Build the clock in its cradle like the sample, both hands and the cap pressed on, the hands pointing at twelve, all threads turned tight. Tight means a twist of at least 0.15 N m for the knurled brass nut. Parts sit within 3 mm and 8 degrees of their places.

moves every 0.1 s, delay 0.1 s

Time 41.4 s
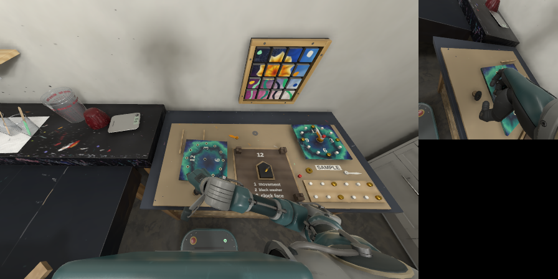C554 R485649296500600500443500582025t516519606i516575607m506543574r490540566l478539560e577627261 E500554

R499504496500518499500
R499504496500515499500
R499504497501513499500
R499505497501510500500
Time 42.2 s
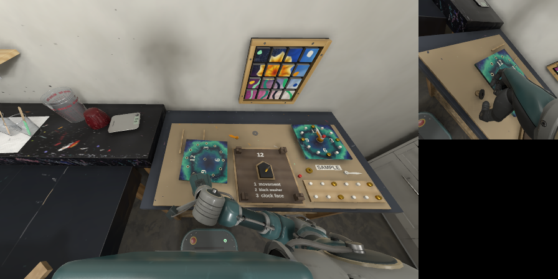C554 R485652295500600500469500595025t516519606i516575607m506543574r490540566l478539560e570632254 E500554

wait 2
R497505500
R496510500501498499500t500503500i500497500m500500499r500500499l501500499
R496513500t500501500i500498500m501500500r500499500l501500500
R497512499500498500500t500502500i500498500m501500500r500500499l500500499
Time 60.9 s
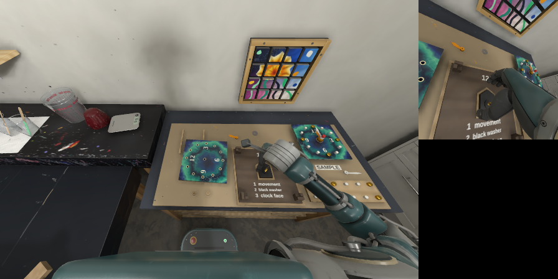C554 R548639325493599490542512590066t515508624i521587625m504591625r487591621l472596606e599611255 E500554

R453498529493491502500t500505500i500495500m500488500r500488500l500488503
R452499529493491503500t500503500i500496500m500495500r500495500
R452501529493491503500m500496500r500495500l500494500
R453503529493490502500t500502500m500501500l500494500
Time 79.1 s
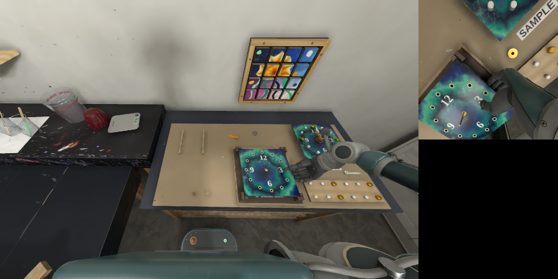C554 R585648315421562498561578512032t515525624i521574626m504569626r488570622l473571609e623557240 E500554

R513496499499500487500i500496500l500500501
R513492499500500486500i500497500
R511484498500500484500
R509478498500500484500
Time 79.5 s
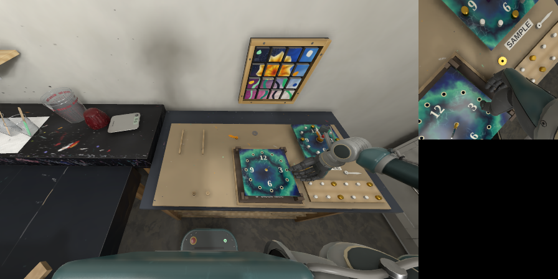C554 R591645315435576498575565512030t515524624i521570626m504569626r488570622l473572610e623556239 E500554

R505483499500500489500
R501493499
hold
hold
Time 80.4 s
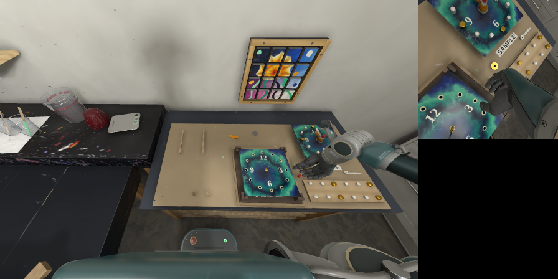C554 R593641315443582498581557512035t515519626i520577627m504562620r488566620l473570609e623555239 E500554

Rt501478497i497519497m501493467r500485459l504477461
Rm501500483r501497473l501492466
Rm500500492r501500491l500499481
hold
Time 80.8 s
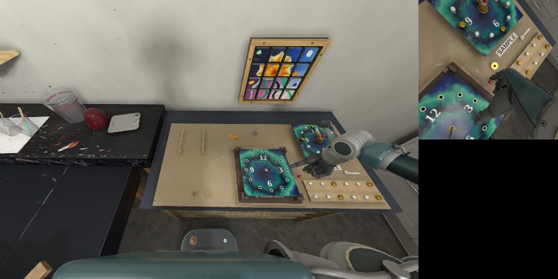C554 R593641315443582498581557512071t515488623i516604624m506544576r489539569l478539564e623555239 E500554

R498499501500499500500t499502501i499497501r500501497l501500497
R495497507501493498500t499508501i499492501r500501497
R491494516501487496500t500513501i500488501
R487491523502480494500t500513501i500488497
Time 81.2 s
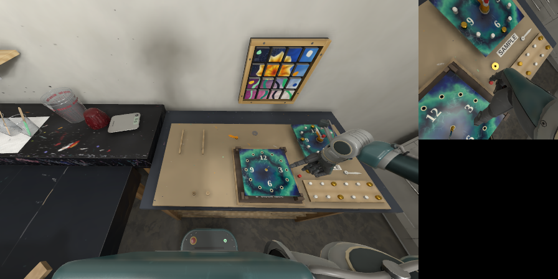C554 R592641316443582496581556515067t515490624i515600625m506544574r490540567l479539560e623556240 E500554

R484490528502476492500i500490491e498515526
R481489532503471491500i500489484
R479489537504468490500t500501497i501491486
R477497539506465490500t500505493i500497493
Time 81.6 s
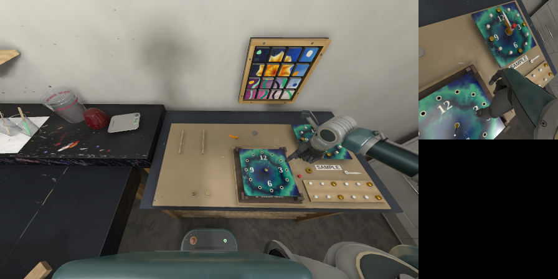C554 R587637327456588482577547543044t515503625i515582616m506544574r490540566l479539560e621562250 E500554

R476504542508462491500t501511485i501498497
R476509542510461493500t501511484i500499499
R476512542512461494500t500507495i500497499
R476513541513461495500t499507502i501491497m500500497r500501498l500501498
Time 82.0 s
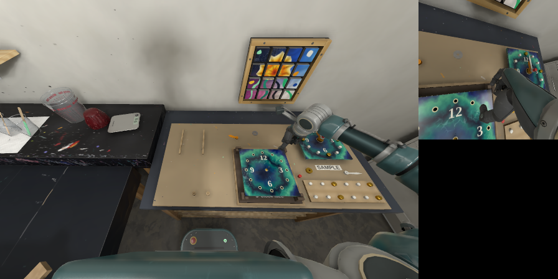C554 R578639346482595474543531585029t516516609i516577608m506544574r490540566l479539560e616571266 E500554

R476514540512461495500t500501497i500501500m501500500r500501500l500501500
R478515537512464497500t500502497i500498500m500500499r500500499l500500499
R480516534512467499500t500497495i499505501m500500502r500500501l500499501
R484516529511471500500t500498498e489509515
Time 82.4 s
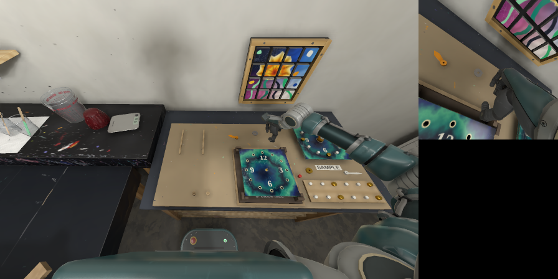C554 R569645363499599485494515599024t516519608i516574607m506544573r490540565l479539558e610577275 E500554

R486515526509475501500m500500501
R489513522508480502500
R490512517506483502500
R493508512505487501500
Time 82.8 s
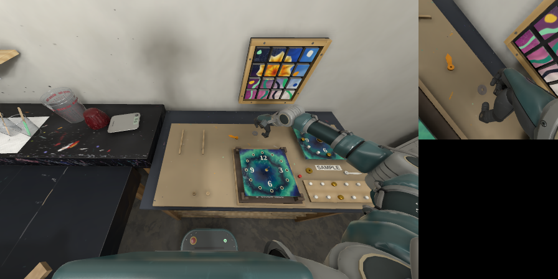C554 R564650373501600495464505593028t516517607i516577607m506544574r490540566l478539559e606579280 E500554

R494505508504491500500
R497502504
R498500501501498500500
R499499499
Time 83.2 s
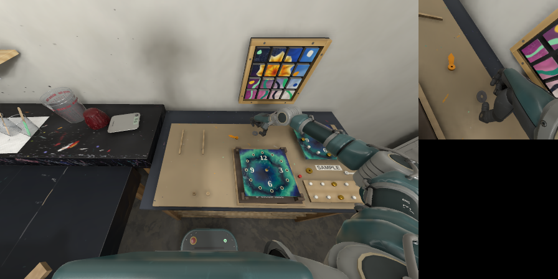C554 R562653377500600500451500587028t516517607i516577607m506544574r490540566l478539559e604582282 E500554

R499499498500500500500
hold
R499499499
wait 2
R500505499
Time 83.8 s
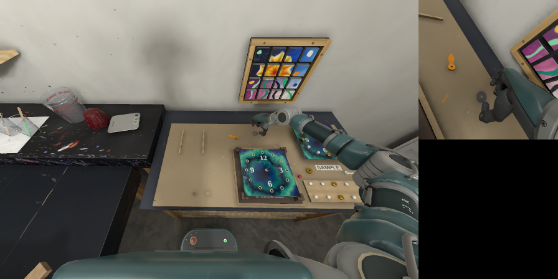C554 R562653377500600500451500587028t516517607i516577607m506544574r490540566l478539559e604582282 E500554

R501511498
R501515498
R500514499
R500512499
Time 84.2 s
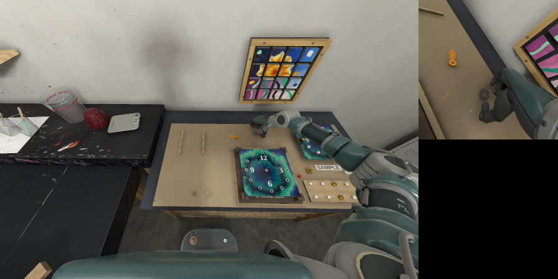C554 R563659377500600500451500587028t516517607i516577607m506544574r490540566l478539559e602585283 E500554

R499510499
hold
hold
hold
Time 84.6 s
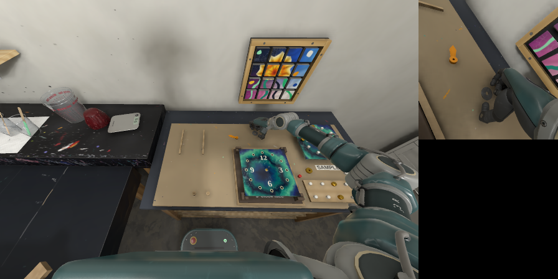C554 R563661377500600500451500587028t516517606i516577607m506544574r490540566l478539559e602586283 E500554

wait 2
Rt501505500i501495500
R499501498
Ri501495500
R498500498t500503500i500495500
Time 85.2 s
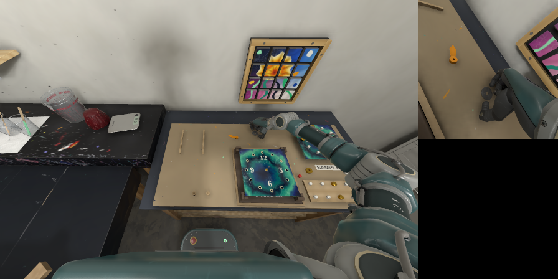C554 R563661377500600500451500587023t516520606i517572607m506544574r490540566l478539559e602586283 E500554

Rt500503500
Ri500496501
Rt501502500i501496501
Rt501504500i501495500
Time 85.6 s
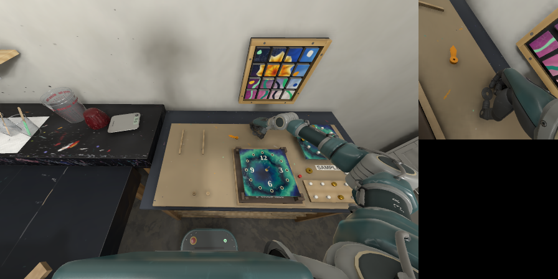C554 R563661377500600500451500587018t516523606i517568608m506544574r490540566l478539559e602586283 E500554

Ri501495500
R500500498t500504500i500495500
Rt500501499i500498499m500500499r500500499
Rt500503498i500496498m500500497r500500497l501501498
Rm500500497
Rt500504498i501494498m500500497r500500497l501501497
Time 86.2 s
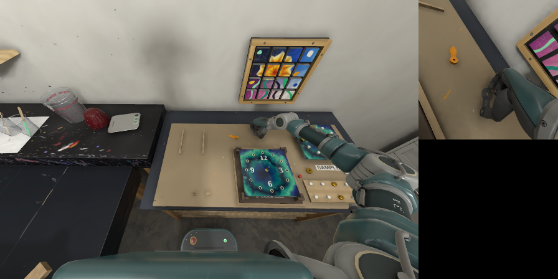C554 R563661377500600500451500587015t517525607i517566608m506544573r490540565l479539559e602586283 E500554

Rm500500497r500500497
hold
Rt500503499m500500497r500500497l500500498
hold
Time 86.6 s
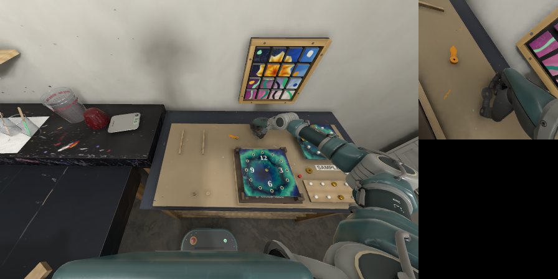C554 R563661377500600500451500587014t517526607i517567608m506544569r490540561l479540556e602586283 E500554

Rm500500497r500501497l500500498
hold
R499500499m500501498l500501498
hold
Rr500501499
hold
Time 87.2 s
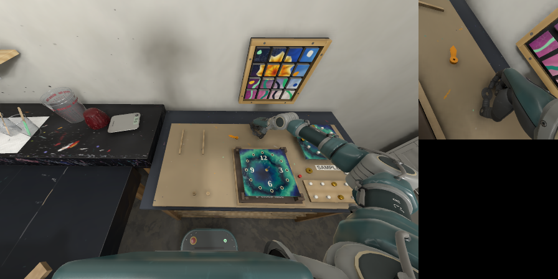C554 R563661377500600500451500587015t518525607i517566608m506545565r490542557l478541552e602586283 E500554

hold
R499498499
R499496499
R499492499
R499489497
R498488490
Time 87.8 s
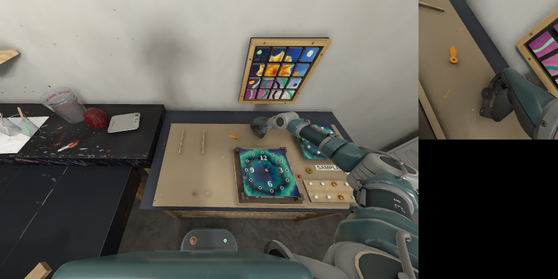C554 R563660377500600500451500587015t518525607i518566608m506545565r490542557l478541552e602585282 E500554

R498488481
R498485470
R498482461
R497478451
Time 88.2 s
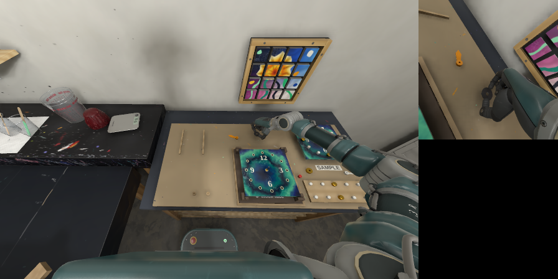C554 R563654368500600500451500587015t518525607i518566608m506545565r490542557l478541552e610580274 E500554

R497476444
R496478438t499503498
R496481435
R496484437
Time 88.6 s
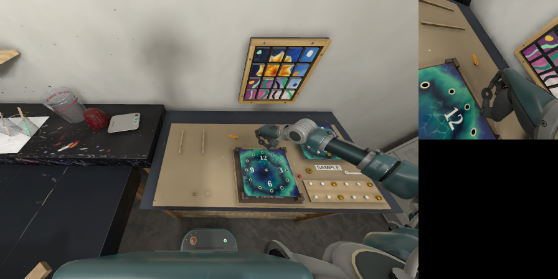C554 R562645345500600501451499587015t518525607i517566608m506545565r490542557l478541552e619570256 E500554

R497485442
R497489451
R497493460
R497497471
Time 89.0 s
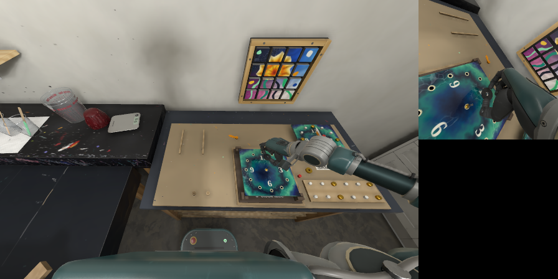C554 R561639324500600501451499587015t517525607i517566608m506545565r490542557l478541552e623559242 E500554

R498499480
R499500489
R499501495499499500500
hold
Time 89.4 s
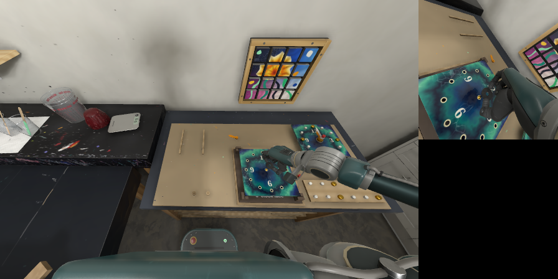C554 R561639317500600501451499587015t517525607i517566608m506545565r490542557l478541552e623556239 E500554

hold
hold
hold
R500500501499500501500
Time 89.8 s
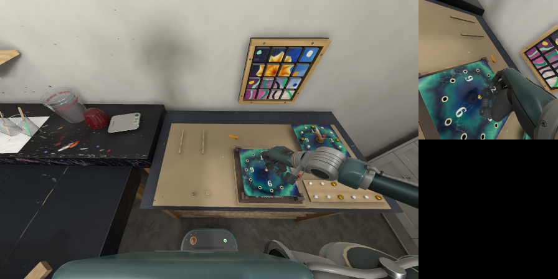C554 R561639317500600500450500587015t517525607i517566608m506545565r490542557l478541552e623556239 E500554

R500501502499501502500
R500503501
R500504499
R499505499
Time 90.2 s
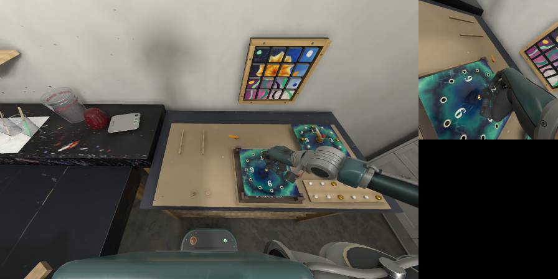C554 R561640317498600499451500587015t517525607i517566608m506545565r490542557l478541552e623556239 E500554

R499505499
R498505499
R499505499
R499506499
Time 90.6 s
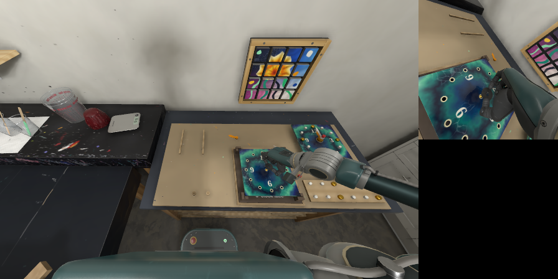C554 R561642317498600499451500587015t517525607i517566608m506545565r490542557l478541552e623557240 E500554

R499506499
R498505499t498503498
R499505499
R499505499
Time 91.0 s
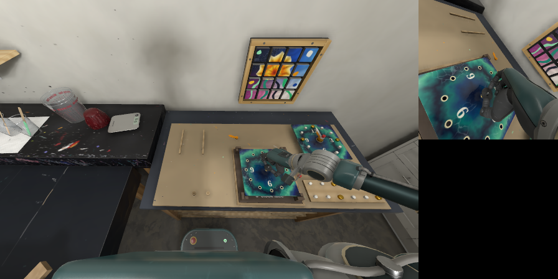C554 R561645317498600499451500587015t517526607i517566608m506545565r490542557l478541552e623558241 E500554

R499506499
R499505499
R499503499
R498502499
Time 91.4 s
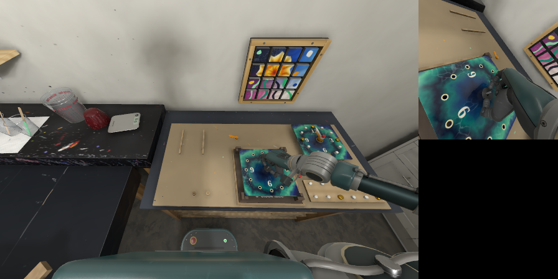C554 R562647317498600499451500587015t516526607i517566608m506545565r490542557l478541552e623560242 E500554

R498503499
R499504499
R499505499
R499504499
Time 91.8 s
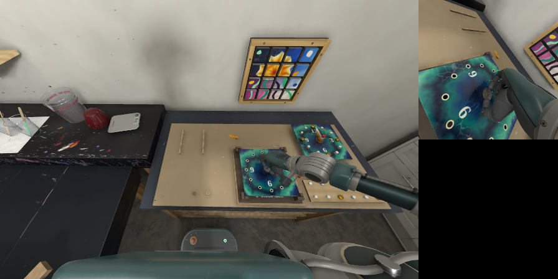C554 R561649317498600499451500587015t516526607i517566608m506545565r490542557l478541552e623560242 E500554

R499503499
Rt502503500i500497500
Rt502499501i500502502m500499502r500499502l501499502
R499500499t502504501i500497502m500499510r500498509l501498508
